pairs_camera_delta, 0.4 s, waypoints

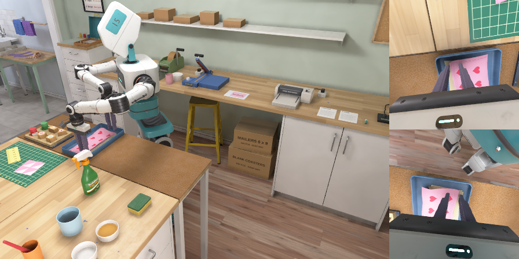R -511 -14 1825, 1 87 50, 89 22 -40, 30. L -620 111 1651, 1 87 50, -89 -22 40, 30. Base. Camera 1837, -2 -86 -50

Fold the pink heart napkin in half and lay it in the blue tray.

R: position x=-32 y=-68 z=+9 rotation rx=+0.1 ry=+0.0 rz=+0.0 | L: position x=-1 y=-33 z=-18 rotation rx=-0.1 ry=+0.0 rz=+0.0 | base forward=+0 left=+0 turn_left=+0.0
